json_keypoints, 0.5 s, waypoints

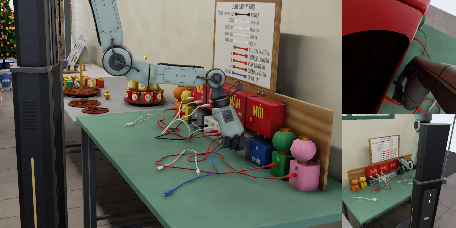R 565 22 38, 7 45 -89, 34 -85 -40, 0, tips 23 43 129, 25 65 131, 8 54 75, -13 52 67. Base. Camera 314 -1598 546, 1 97 -23, 100 -1 2
{"arm": {"points": [556.4, -32.3, 144.3, 561.5, 30.3, 41.6, 568.2, 13.3, 33.5], "thumb": [23.2, 43.3, 128.7], "index": [24.9, 65.5, 131.3], "middle": [8.1, 54.4, 75.2], "ring": [-13.4, 52.0, 67.0]}, "base": [0.0, 0.0, 0.000]}

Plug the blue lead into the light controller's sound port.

{"arm": {"points": [562.0, -31.0, 145.2, 566.9, 31.6, 42.4, 573.6, 14.6, 34.3], "thumb": [27.0, 61.5, 118.6], "index": [27.9, 49.5, 120.3], "middle": [8.1, 54.3, 75.4], "ring": [-13.4, 52.0, 67.1]}}
